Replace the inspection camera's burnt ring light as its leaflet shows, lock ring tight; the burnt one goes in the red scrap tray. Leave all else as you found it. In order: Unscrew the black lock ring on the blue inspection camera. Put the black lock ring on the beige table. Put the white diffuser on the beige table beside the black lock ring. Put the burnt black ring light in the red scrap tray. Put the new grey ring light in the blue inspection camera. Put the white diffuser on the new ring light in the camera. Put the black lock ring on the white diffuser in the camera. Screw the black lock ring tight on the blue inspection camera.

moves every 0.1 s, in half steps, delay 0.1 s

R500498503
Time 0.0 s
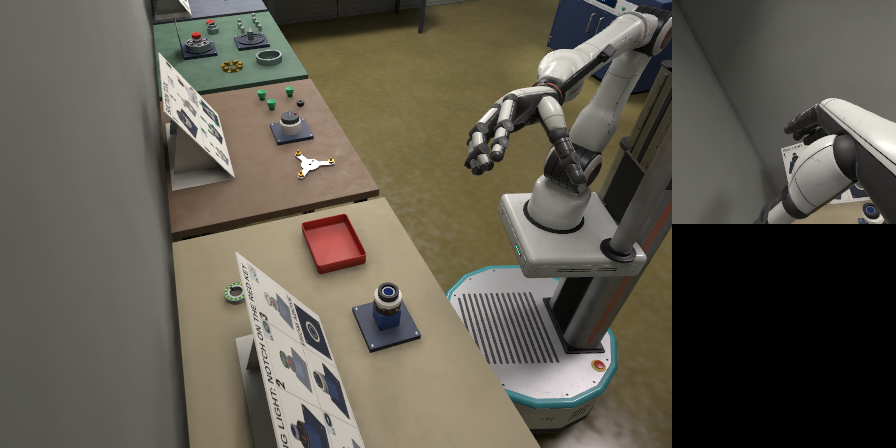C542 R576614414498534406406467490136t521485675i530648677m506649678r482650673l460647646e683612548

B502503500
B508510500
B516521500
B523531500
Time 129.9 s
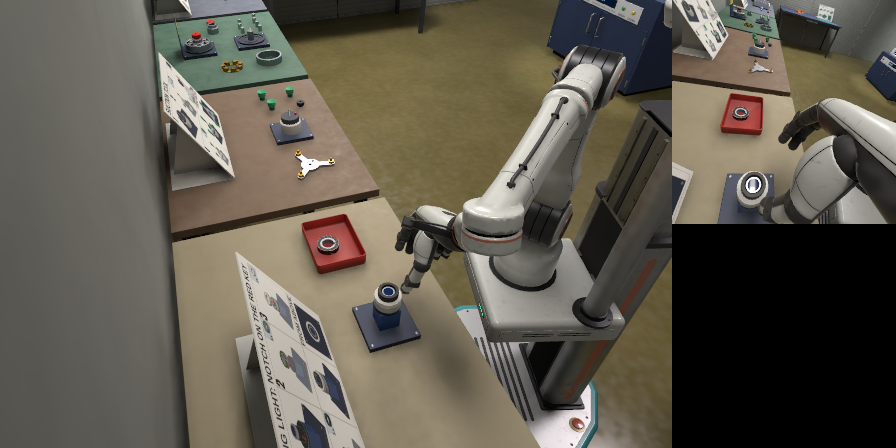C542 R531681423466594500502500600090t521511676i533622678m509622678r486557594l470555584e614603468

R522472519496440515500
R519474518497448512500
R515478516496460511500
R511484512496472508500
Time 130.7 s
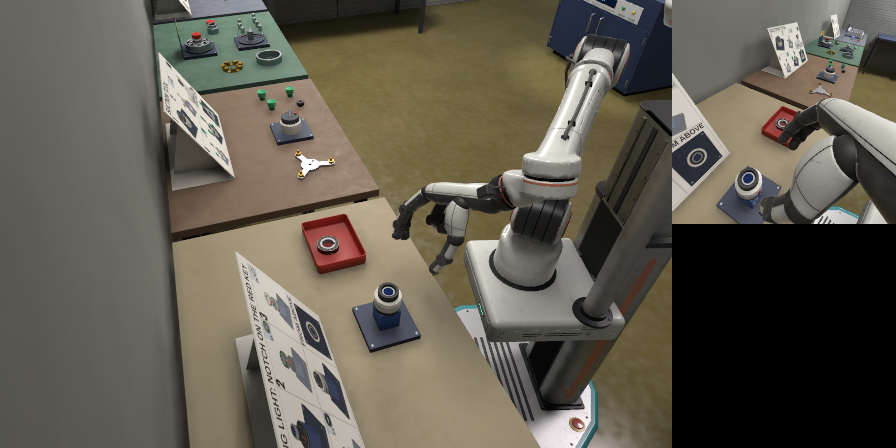C542 R536673426459588477451500587090t521511676i533622678m509622678r486557594l470555584e635611502

R498498501
hold
hold
hold
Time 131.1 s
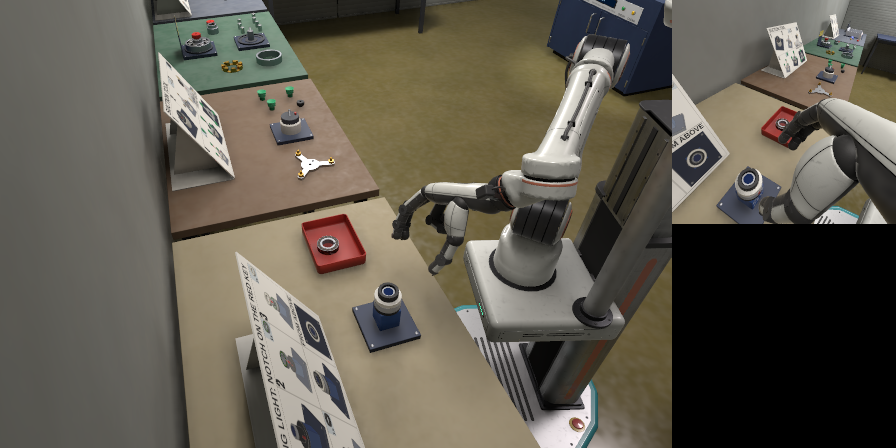C542 R536673426459588478452500588090t521511676i533622678m509622678r486557594l470555584e635611502

hold
hold
hold
hold
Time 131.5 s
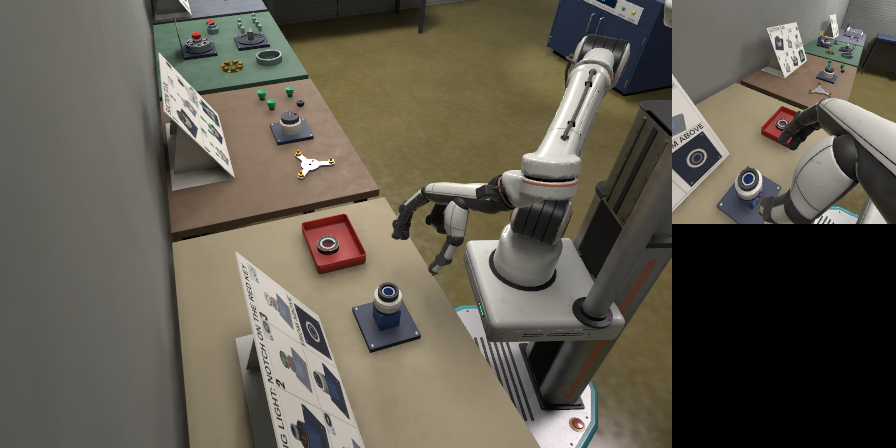C542 R536673426459588478452500588090t521511676i533622678m509622678r486557594l470555584e635611502

hold
hold
hold
hold
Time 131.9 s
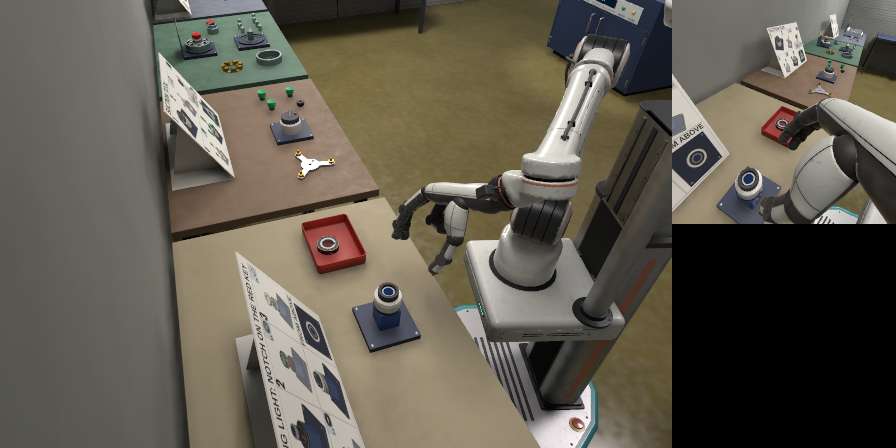C542 R536673426459588478452500588090t521511676i533622678m509622678r486557594l470555584e635611502

done
